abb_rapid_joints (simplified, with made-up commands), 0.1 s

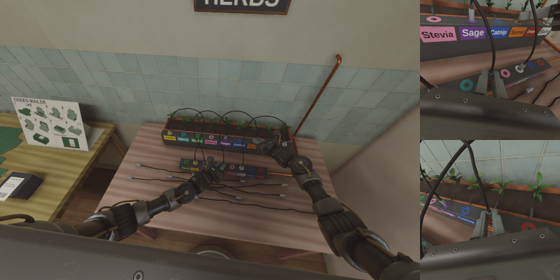R joints 26 16 -25 67 -22 -16 24, 697 -169 123, 77 44 -46, 49 -87 0, 11. L joints 18 11 -59 76 12 -22 27, 560 0 60, 76 -45 -47, -51 -86 0, 11. Torso joints 933. Base. Camera 118 11 803, 63 8 -78, 12 -99 0
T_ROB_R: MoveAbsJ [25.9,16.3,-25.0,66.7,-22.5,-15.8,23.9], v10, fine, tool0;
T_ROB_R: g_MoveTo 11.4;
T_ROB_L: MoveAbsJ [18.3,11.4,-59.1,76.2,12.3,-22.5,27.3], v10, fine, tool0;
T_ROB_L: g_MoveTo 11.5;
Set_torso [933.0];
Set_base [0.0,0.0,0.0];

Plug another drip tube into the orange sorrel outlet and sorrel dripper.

T_ROB_R: MoveAbsJ [27.3,15.6,-25.8,62.3,-23.3,-16.0,23.5], v200, fine, tool0;
T_ROB_R: g_MoveTo 0.0;
T_ROB_L: MoveAbsJ [18.9,10.5,-59.0,73.0,10.6,-22.7,28.0], v150, fine, tool0;
T_ROB_L: g_MoveTo 0.5;
Set_torso [930.9];
